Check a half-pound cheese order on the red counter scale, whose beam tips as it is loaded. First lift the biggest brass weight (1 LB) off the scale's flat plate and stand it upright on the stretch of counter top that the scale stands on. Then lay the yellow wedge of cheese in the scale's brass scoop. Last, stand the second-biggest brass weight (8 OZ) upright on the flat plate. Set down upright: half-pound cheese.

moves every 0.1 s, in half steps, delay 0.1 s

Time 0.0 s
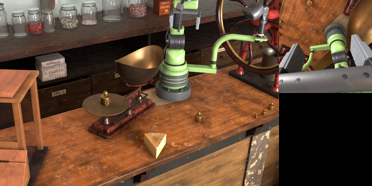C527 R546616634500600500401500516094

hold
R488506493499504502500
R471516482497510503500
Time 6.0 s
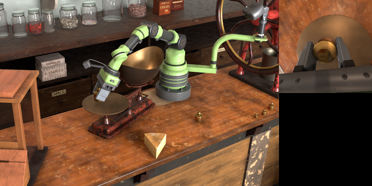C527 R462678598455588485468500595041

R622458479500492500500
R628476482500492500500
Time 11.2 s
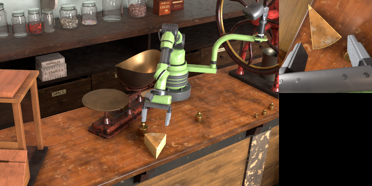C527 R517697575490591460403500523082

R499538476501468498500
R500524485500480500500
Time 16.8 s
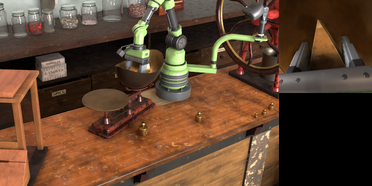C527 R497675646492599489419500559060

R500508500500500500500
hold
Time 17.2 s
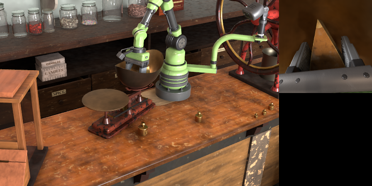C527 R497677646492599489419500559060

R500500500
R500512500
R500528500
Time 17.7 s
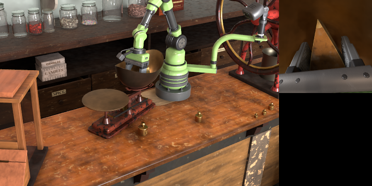C527 R497679646492599489419500559060

R505534509
R507526509
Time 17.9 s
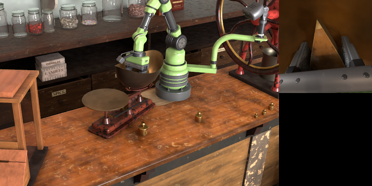C527 R497683647492599489419500559060

R507516509
R504510506500500500511
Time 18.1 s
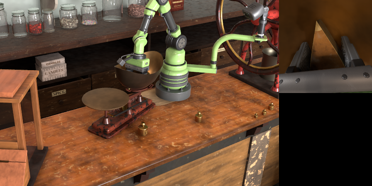C527 R498685647492599489419500559060

R501504503
hold
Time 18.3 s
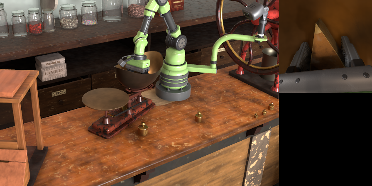C527 R498686648492599489419500559066

hold
hold
hold
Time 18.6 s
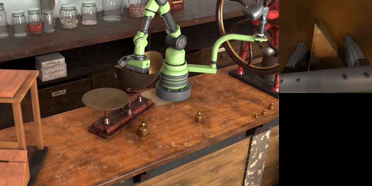C527 R498686648492599489419500559071

R503476499
R503450499
R510414496
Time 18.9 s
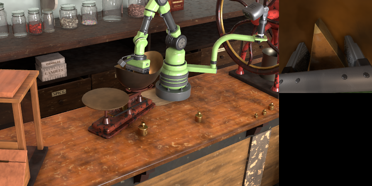C527 R498686648492599489419500559071

R521390491500498500497
R541382484503494499500
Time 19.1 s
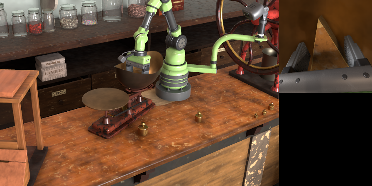C527 R499679648492599489419500559071

R562388475505488498497
R587412465505484498500
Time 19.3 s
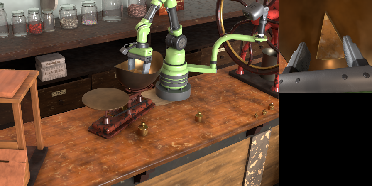C527 R501670647492599489419500558068

R606438456505482498497
R619468448505482498500
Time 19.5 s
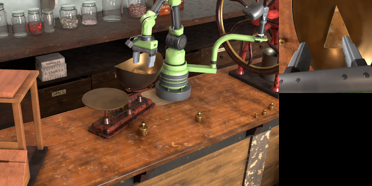C527 R508661644493599490416499555065

R625494446506482496497
R626524449506482496500
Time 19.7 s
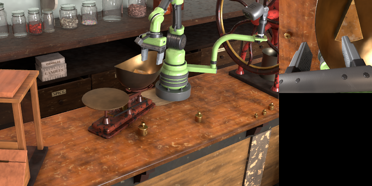C527 R517657640493599491413498550062

R622550453504482495500
R614574463504482495500
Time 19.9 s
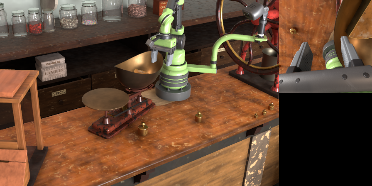C527 R527658636494600493411498546059

R605592473504482495500
R597604483506482496500
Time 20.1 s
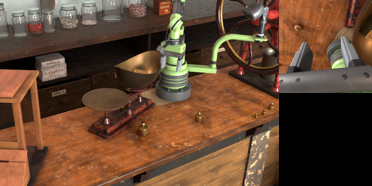C527 R537664632495600494409498541059

R592610489506482496500
R586614495504482495500
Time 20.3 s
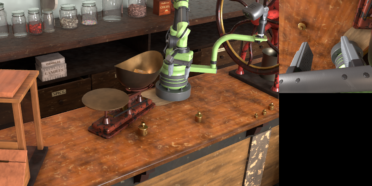C527 R545672630496600495407498536059

R582616498504484495500
R579616501504484495500
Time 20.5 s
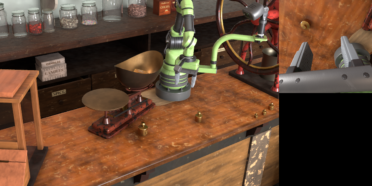C527 R553681630497600497405498531059

R575612502503484497500
R564596502503486497500
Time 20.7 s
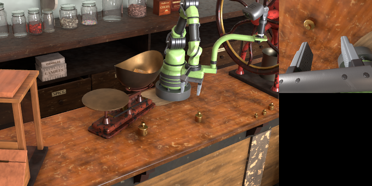C527 R559691630498600498404499527059

R551578503503490497500
R532548502
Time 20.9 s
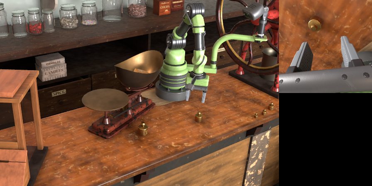C527 R565699630499600499403499523059

R517526500501496498500
hold
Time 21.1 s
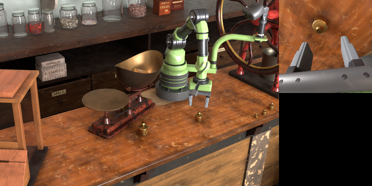C527 R568704630500600500402499521059

hold
R500500500
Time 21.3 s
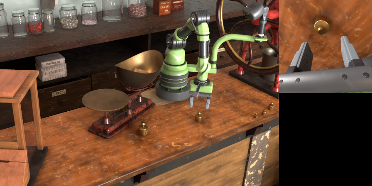C527 R569706630500600500402500520059

hold
R498504495
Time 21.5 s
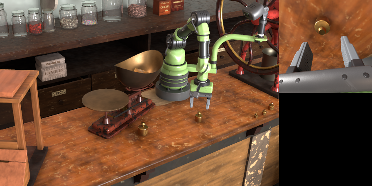C527 R569706630500600500402500520059

R498512484
R496522473
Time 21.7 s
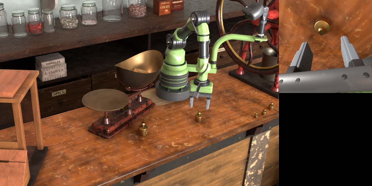C527 R569706629500600500402500520059

R496532466
R497536471
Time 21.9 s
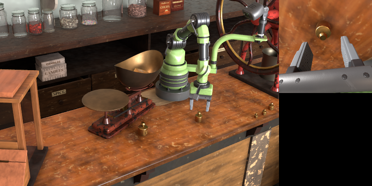C527 R568708627500600500402500520059

R497534480
R498524488
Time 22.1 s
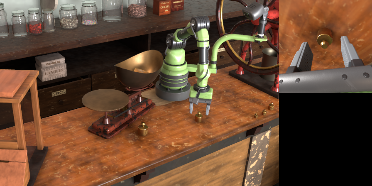C527 R568711624500600500402500520059

hold
hold
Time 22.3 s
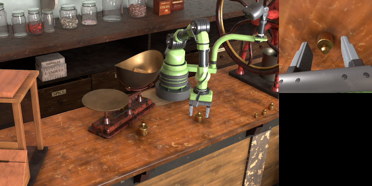C527 R568713624500600500402500520059

hold
R500500500500500500460
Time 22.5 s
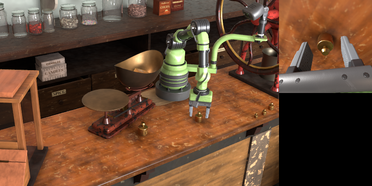C527 R568713623500600500402500520059

R500500500500500500460
R500500500500500500460
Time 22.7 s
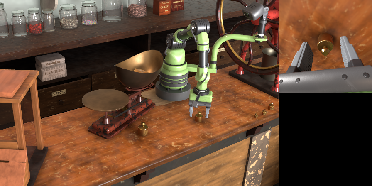C527 R568713623500600500402500520046

R500500500500500500465
hold
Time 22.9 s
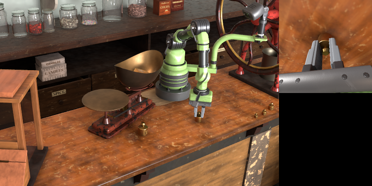C527 R568713623500600500402500520016

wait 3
R496490500
R486476497500502500500
